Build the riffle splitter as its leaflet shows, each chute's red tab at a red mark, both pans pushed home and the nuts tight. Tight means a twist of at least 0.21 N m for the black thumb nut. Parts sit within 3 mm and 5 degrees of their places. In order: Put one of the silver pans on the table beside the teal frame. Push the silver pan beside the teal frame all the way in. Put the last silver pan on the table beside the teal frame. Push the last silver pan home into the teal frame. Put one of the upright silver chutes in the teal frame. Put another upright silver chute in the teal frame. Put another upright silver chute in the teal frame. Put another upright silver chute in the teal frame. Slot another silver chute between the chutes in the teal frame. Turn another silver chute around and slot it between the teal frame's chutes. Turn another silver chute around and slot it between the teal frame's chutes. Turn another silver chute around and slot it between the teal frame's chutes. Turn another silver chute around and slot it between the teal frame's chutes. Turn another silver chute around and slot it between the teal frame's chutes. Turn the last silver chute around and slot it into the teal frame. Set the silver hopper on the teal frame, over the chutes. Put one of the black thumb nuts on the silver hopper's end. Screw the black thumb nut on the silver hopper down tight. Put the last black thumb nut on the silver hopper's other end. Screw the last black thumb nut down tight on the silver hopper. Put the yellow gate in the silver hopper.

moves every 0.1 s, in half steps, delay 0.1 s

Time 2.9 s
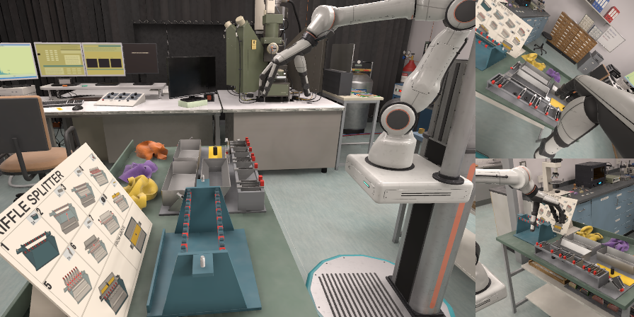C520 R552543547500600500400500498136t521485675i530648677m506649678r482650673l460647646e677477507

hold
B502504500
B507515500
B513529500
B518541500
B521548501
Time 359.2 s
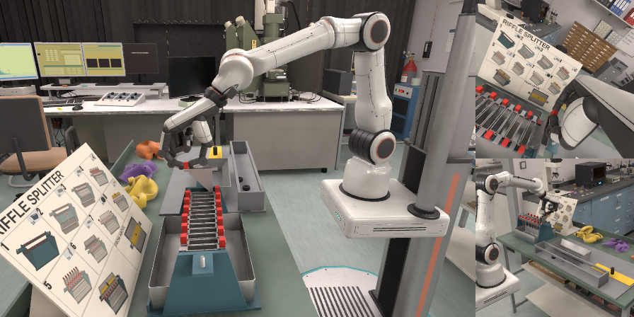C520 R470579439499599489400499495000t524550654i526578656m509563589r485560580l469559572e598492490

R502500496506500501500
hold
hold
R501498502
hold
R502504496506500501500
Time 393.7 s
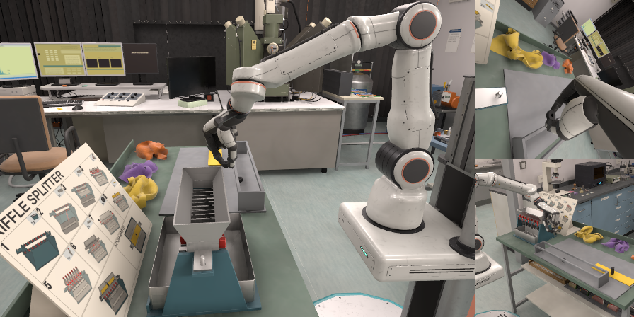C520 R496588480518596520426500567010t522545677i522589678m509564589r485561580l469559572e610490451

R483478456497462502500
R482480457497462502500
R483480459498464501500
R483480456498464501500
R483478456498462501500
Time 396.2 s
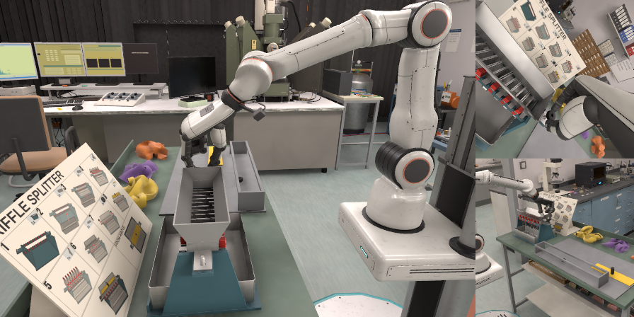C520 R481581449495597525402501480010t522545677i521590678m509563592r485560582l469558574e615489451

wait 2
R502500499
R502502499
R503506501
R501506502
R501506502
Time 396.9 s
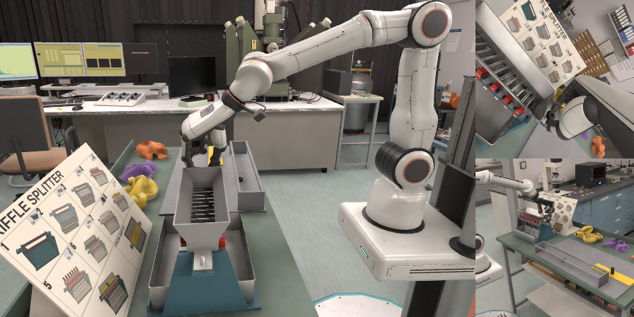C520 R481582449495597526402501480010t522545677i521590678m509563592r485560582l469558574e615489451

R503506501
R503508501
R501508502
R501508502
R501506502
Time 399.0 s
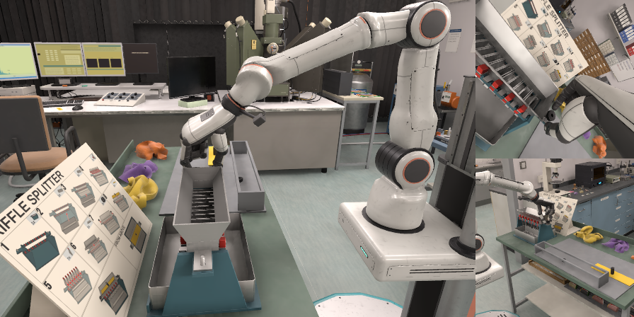C520 R481584449495597525402500480020t522538677i522596678m509561595r486559585l469557577e614489451

R501500502497500499500m500498506r500497505l501498504
R500502504486498497500r500498504l501499504
R500504507477496494500m499500503r500500503
R501504509470496494500m499501502r500501502l501500502
R500504507467496493500m500501502r500501502l500501502
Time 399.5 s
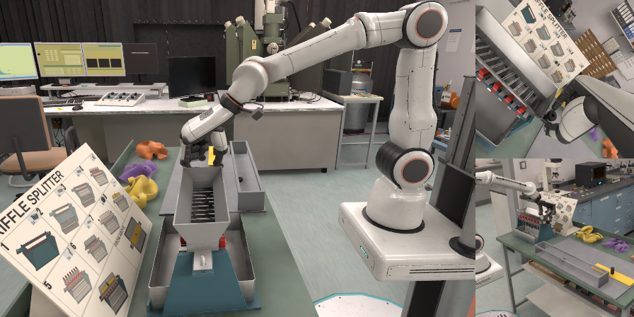C520 R481585449498599514402501478019t522537677i522596678m509559602r486556592l470555583e613489451

R498502508470496494500m500501502r500501502
R505502504473496496500m500501502
R526500488484498498500m500502502
R537498481
R519498497
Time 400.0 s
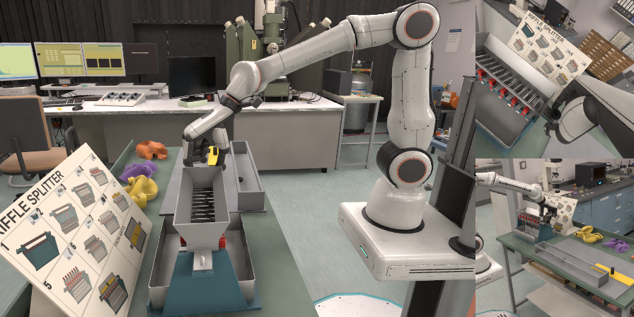C520 R484586447502600492403500475021t522537677i522597678m509561605r486557594l470555584e610490453

R495500518
R488502529
R493500533i499496499
R501500538
R495500529i499494499
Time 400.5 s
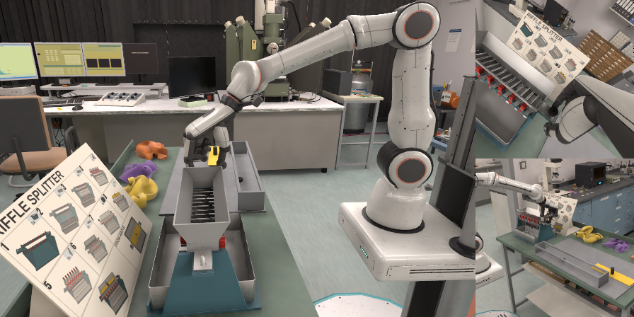C520 R483586452502600492403500475023t522537677i521600679m509562605r486557594l470555584e610490453

R465500508i500493499
R445500488
R469500477i500500499
R504498476i500502500
R516496470
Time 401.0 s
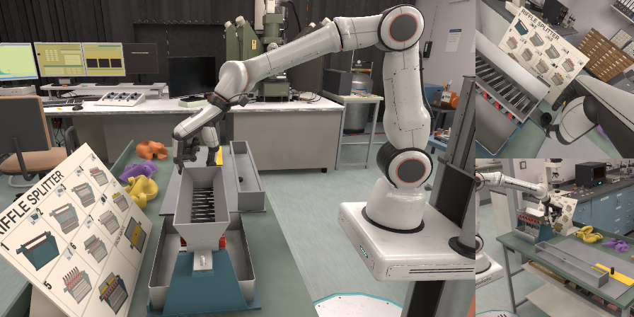C520 R476586451503600493403501475023t518534677i521594677m509562605r486557594l470555584e603491454

R512498466t504504500
R503498467
R507498474t505507499
R540498496t504508499
R561498513t502505499
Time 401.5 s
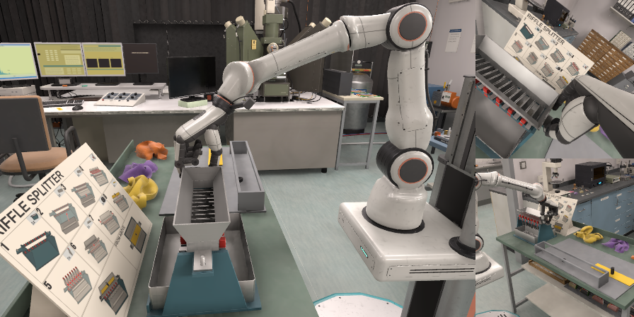C520 R479586444502600493403501475020t523537677i521596678m509562605r486557594l470555584e606490453

R534498523t499499500
R500500526t498497500
R488500529
R493500533
R501500535i499496499
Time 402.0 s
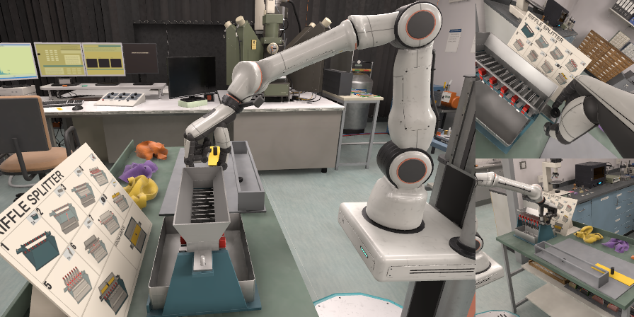C520 R484586450502600492403500475023t522537676i521600678m509562605r486557594l470555584e611490453

R495500529i500494499
R463500510i500493499
R445500488
R468500476i500500501
R503498475i500502500
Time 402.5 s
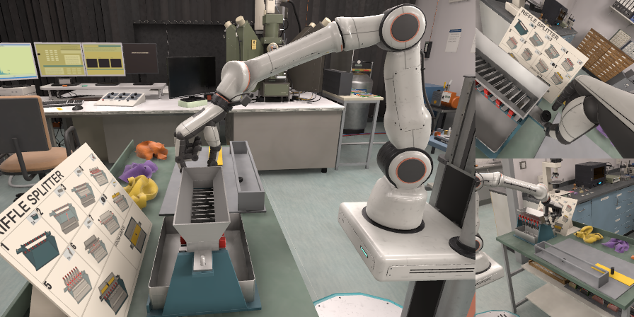C520 R476586452503600492403501475021t521535677i521594678m509562605r486557594l470555584e603491454

R515496471t502503500i500501500
R512498466
R503498465t505505500
R509498473t506507499
R540498496t504508499
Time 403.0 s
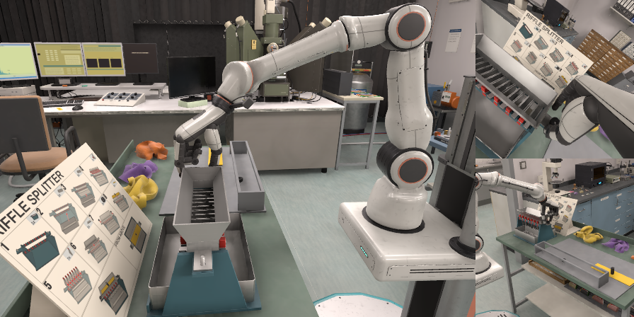C520 R478586445502600493403500475024t521533677i521596678m509562605r486557594l470555584e605491453

R561498513t501505499
R534498523t499499500
R499498527t498498500
R488500529
R493500533t499499500
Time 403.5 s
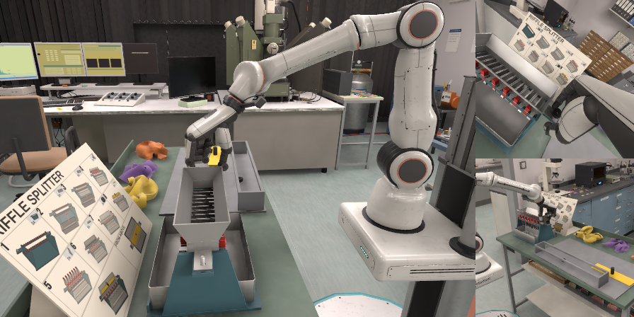C520 R484586448502600492403500475021t522538676i522599679m509562605r486557594l470555584e612489453

R501500535i499495499
R496500527i500494499
R464500507i500493499
R445500488
R469500477i500499500
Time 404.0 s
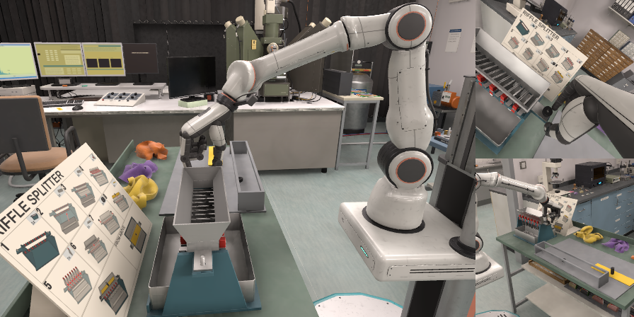C520 R479586453502600492403500475020t522537676i521594678m509562605r486557594l470555584e606490454

R504498476i500502500
R516496470
R510498467t504503500
R502498466t505505500
R509498473t505507500
